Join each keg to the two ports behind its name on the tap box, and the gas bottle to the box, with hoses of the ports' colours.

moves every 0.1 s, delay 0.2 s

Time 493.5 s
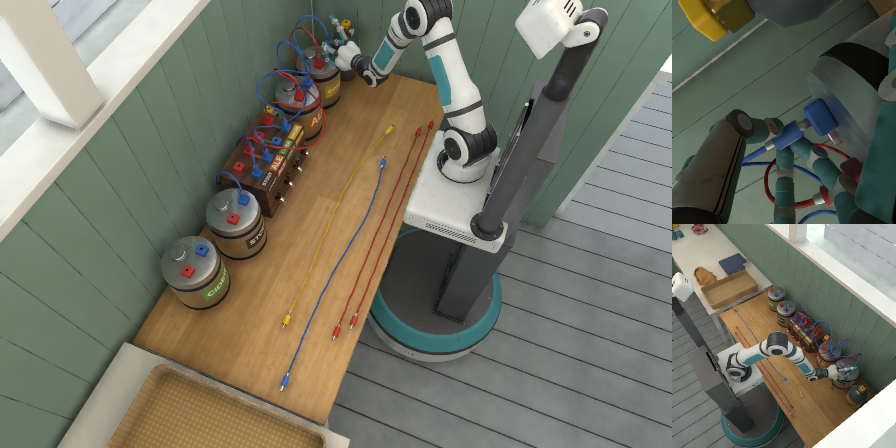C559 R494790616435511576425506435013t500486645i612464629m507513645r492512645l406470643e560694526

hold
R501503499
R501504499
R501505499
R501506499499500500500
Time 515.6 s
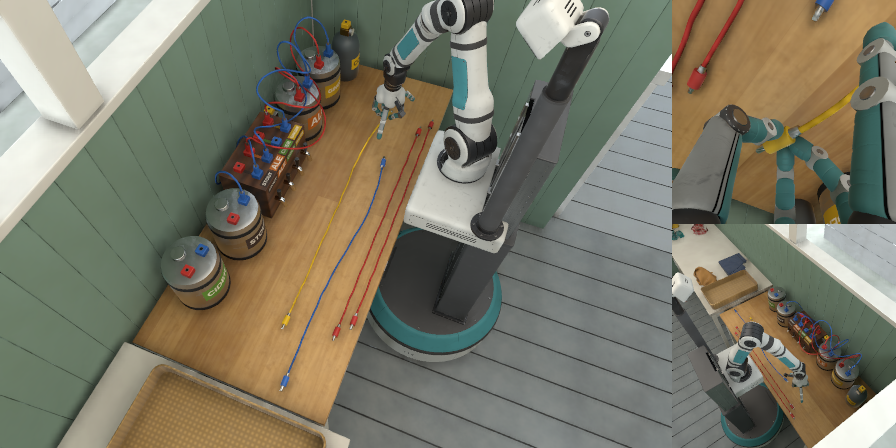C559 R543816551497600506421493561012t500486642i600467640m506512643r493512642l390464630e578671493

R466469439498506503500
R466469439498505503500
R465469439498504504500
R464469440499503506500
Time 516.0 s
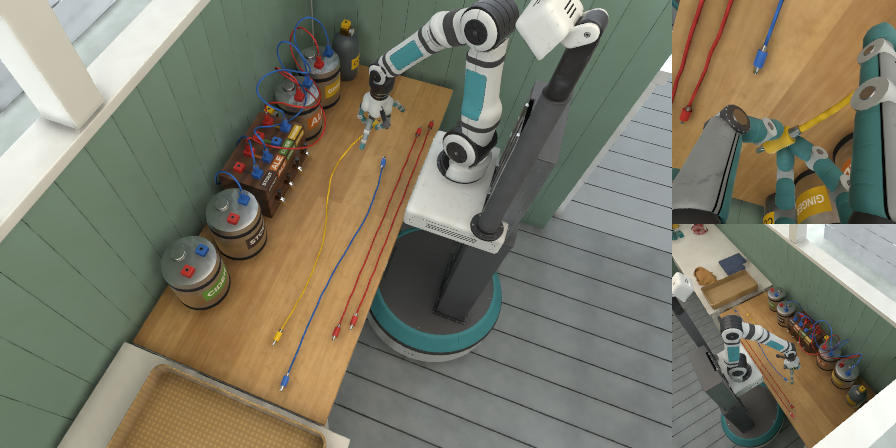C559 R528802526494600506428491568012t500486642i600467640m506512643r493512642l390464630e588667474

R464470440498503508500
R463470441497504509500
R462470442496505511500
R461470442495507513500
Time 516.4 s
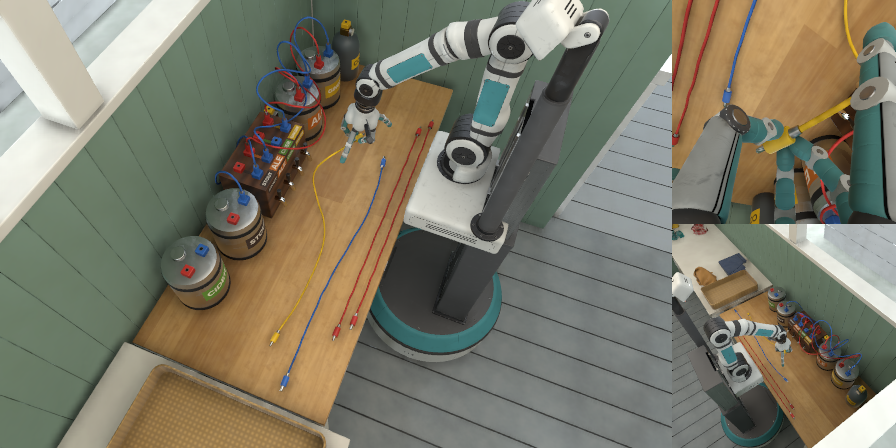C559 R513789500486599506432486572012t500486642i600467640m506512643r493512642l390464630e600667468

R460471442493509515500
R459472442490511517500
R457474443486514519500
R456475444483514521500
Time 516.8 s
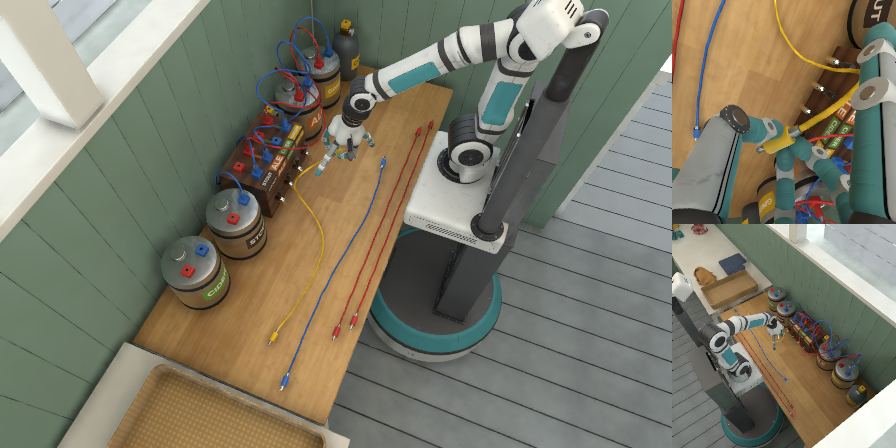C559 R498778479471596503442479579012t500486642i600467640m506512643r493512642l390464630e604667470

R454477445483509524500
R452480447484504526500
R450484450487498528500
R449488455490495530500
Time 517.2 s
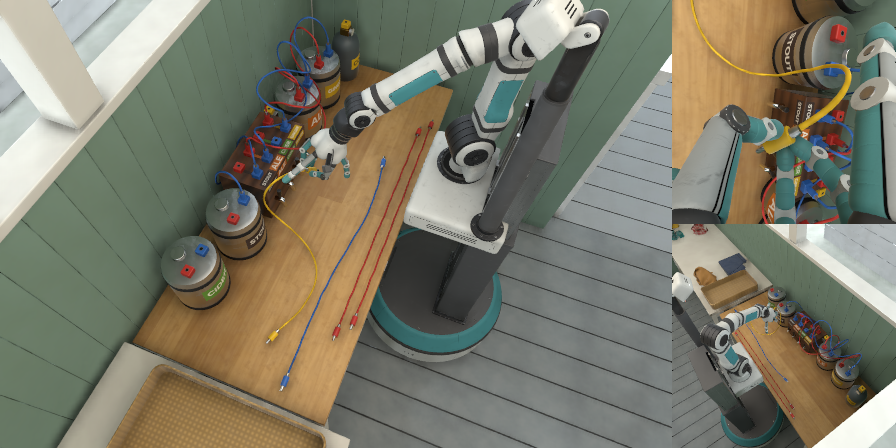C559 R476766452440579491465484592012t500485642i600467640m506512643r493512642l390464630e600667472

R458492466493498526500
R472495478494503519500
R481497488496507513500
R485499492497510510500
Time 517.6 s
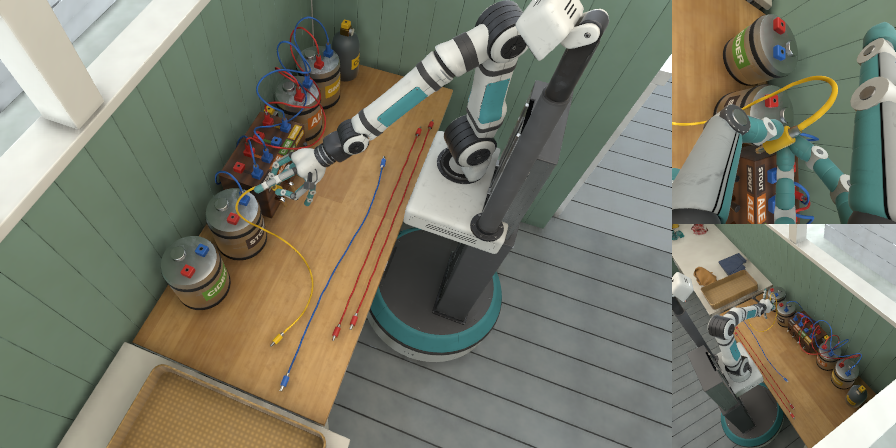C559 R456761435416551481468483593012t500486642i600467640m506512643r493512642l390464630e585667469

R483500493498513511500
R480501492497517512500
R473503493493522515500
R466505494489525518500
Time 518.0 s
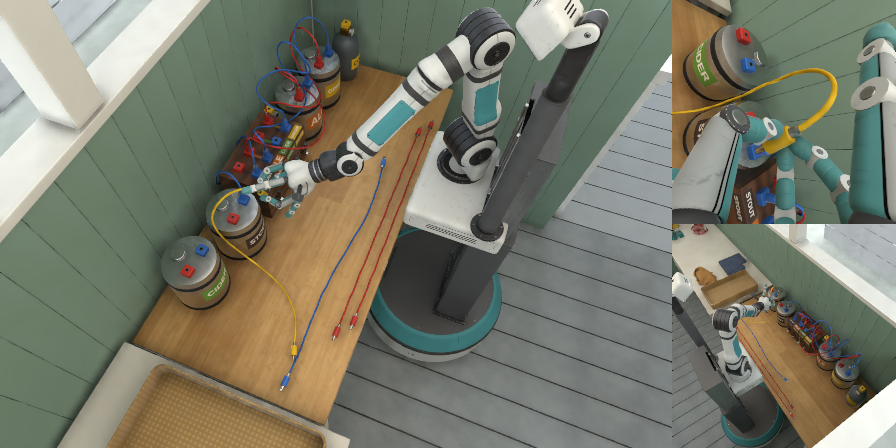C559 R449760432408538491483483597012t500486642i600467640m506512643r493512642l390464630e577668465

R464518498487521516500
R465533502487514512500
R470540506491507508500
R476540506
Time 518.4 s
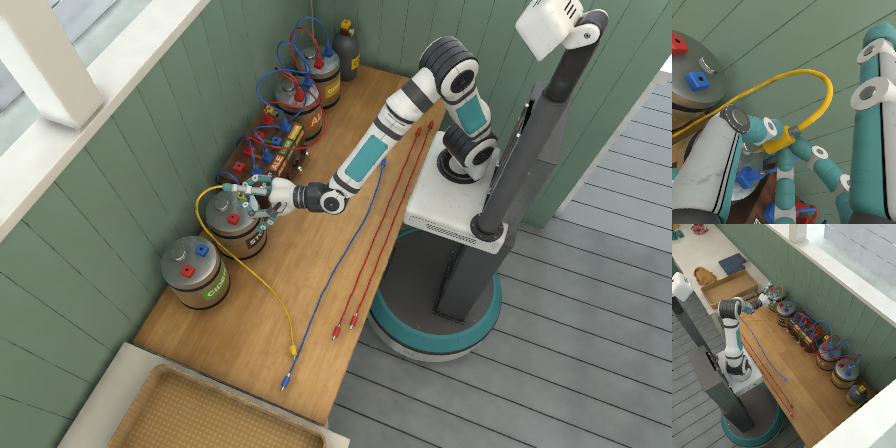C559 R434766430403517520520499598012t500486642i600467640m506512643r493512642l390464630e551680448

R484534505
R489525503
R494514502
hold
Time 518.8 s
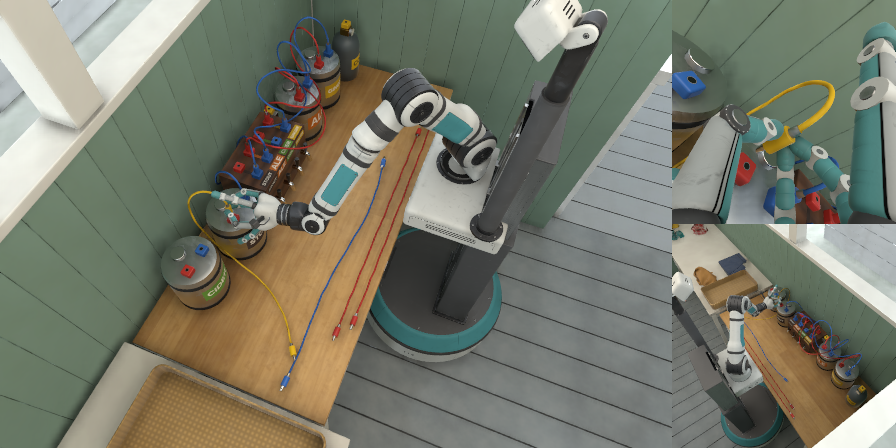C559 R424782432404513523524506597012t500486642i600467640m506512643r493512642l390464630e537691444

hold
R502499501
hold
hold
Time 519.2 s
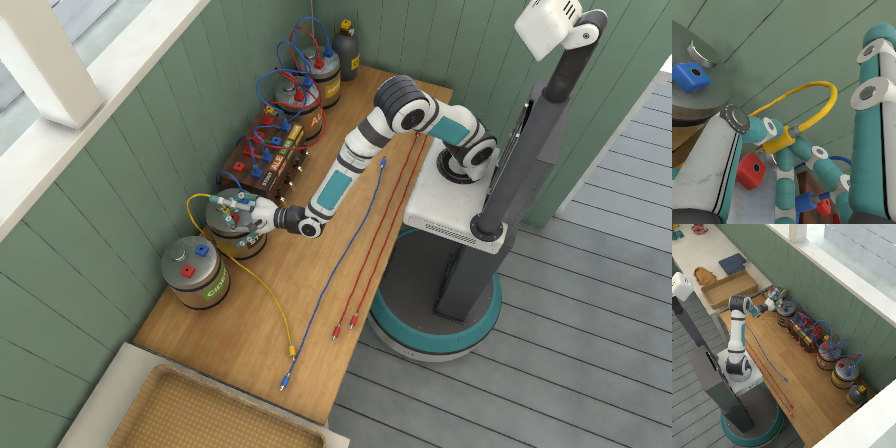C559 R422784433403513523523506597012t500486642i600467640m506512643r493512642l390464630e536693444

hold
R502498501
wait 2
R504502509500497503500
R506506516500495505500
R505507513
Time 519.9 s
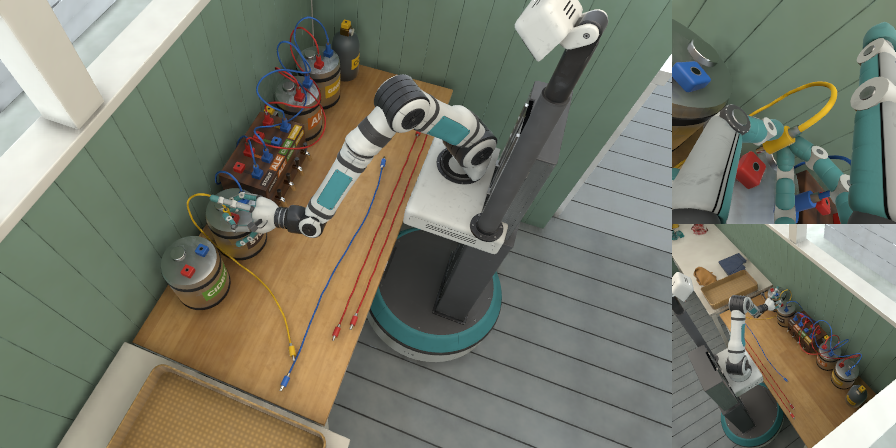C559 R423785434403512521522506597012t500485642i600467640m506512643r493512642l390464630e536693445

R503506505
R502505501
R501505501
R501504501
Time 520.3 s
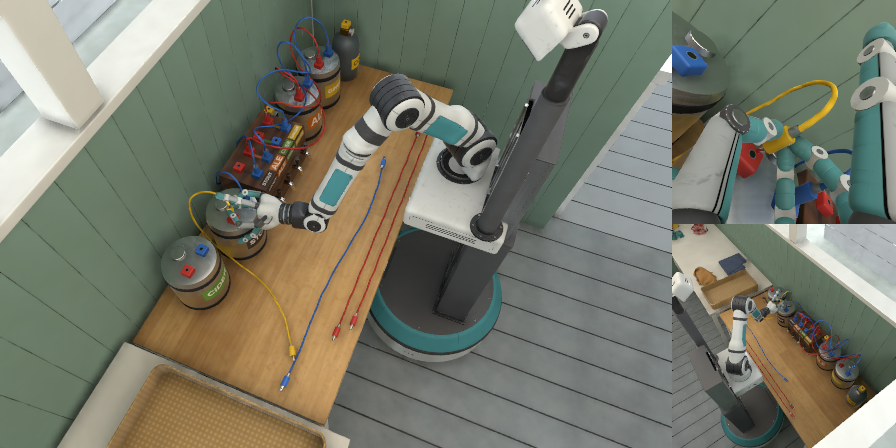C559 R424788437402509518519506598012t500486642i600467640m506512643r493512642l390464630e534694446

R501504500
R501503500500499501500
R501502501
hold
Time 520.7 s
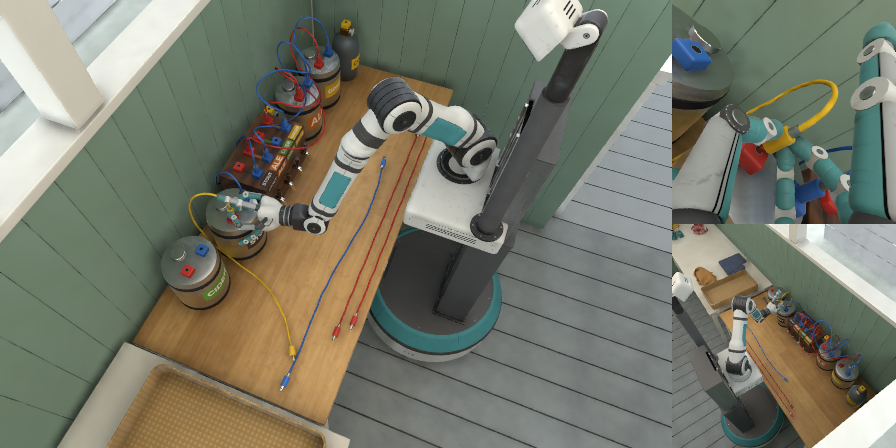C559 R424790437402509518518507598012t500486642i600467640m506512643r493512642l390464630e532696445

hold
hold
R501501500501500500500
R502504500503500501500
R502505499504500501500
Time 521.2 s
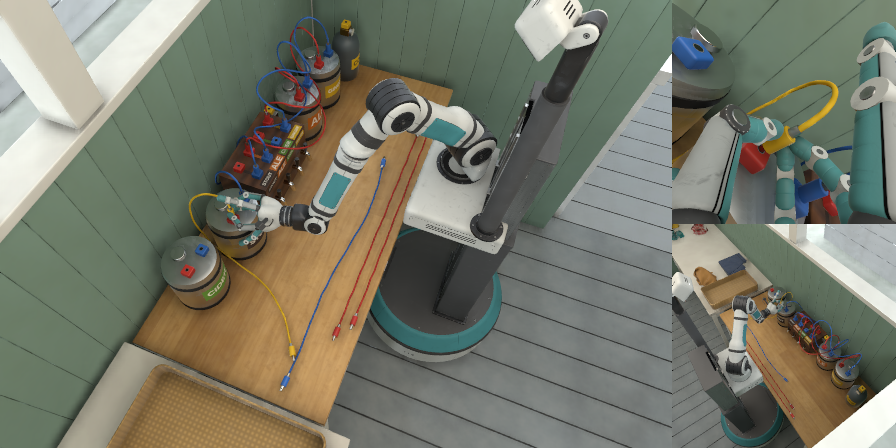C559 R424791437402509517518506598012t500486642i600467640m506512643r493512642l390464630e532696445

R501505500503500501500
R501502500502500501500l496501498
Rl495502497
Rl495504497
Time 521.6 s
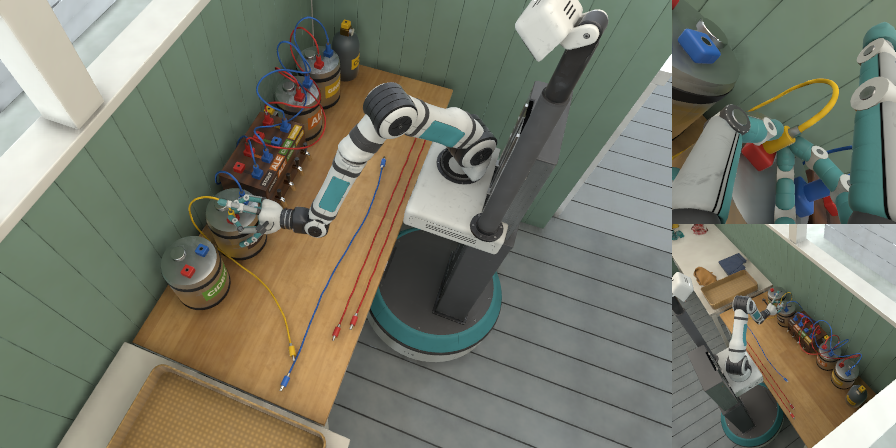C559 R424793436402507518518503598012t500485642i600467640m506512643r493512642l389462629e530698444

Rl498504499
Rt500511491m496492493r504493493l502504502
Rt500486500m506508499r494508499l505503504
Rt500483499l506502504
